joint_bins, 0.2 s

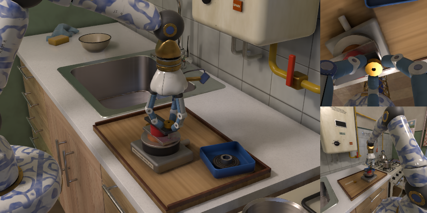R joints -9 21 -14 95 5 65 117, 520 -13 138, 0 0 -100, -55 -83 0, 27, tips 0 -21 146, 18 12 146, -20 11 146. Torso joints 542. Base. Camera 308 -961 660, 17 88 -44, 98 -20 -2

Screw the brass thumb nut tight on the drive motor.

138 127 142 128 123 128 51 53 128 127 128 129 128 128 128 128 128 128 128 128 128
